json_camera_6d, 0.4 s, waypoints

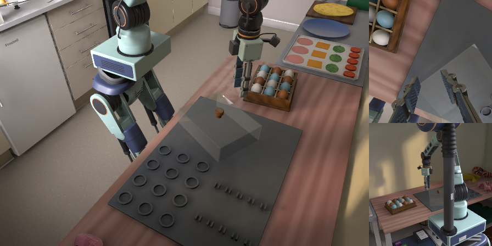R 188 -123 984, 0 74 67, 20 66 -73, 47. Base. Camera 720, 0 -74 -67
{"arm": {"position": [0.188, -0.123, 0.984], "rotation": [0.980, -0.135, 0.148, 0.200, 0.659, -0.725], "gripper": 0.047}, "base": [0.000, 0.000, 0.000]}

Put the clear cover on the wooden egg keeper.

{"arm": {"position": [0.117, -0.071, 0.942], "rotation": [0.827, -0.374, 0.419, 0.562, 0.558, -0.611], "gripper": 0.047}, "base": [0.000, 0.000, 0.000]}
